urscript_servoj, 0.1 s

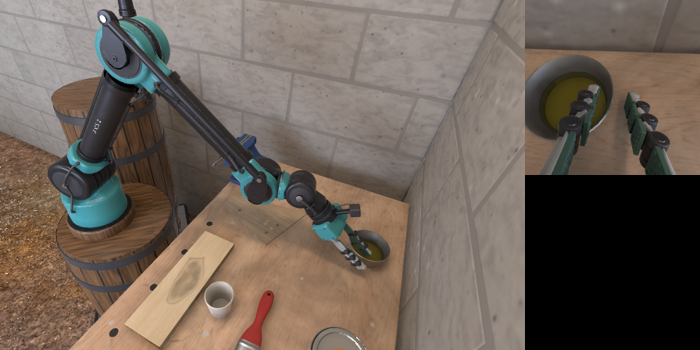R joints -59 35 135 -9 42 -153, 659 652 50, 47 57 -67, 64 -75 -19, 32. Camera 987 230 659, -74 28 -62, 32 95 5
servoj([-1.0286, 0.6175, 2.3639, -0.1631, 0.7417, -2.6624])
rq_move(184)

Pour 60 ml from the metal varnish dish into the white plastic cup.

servoj([-1.0296, 0.6287, 2.3635, -0.1638, 0.7420, -2.6614])
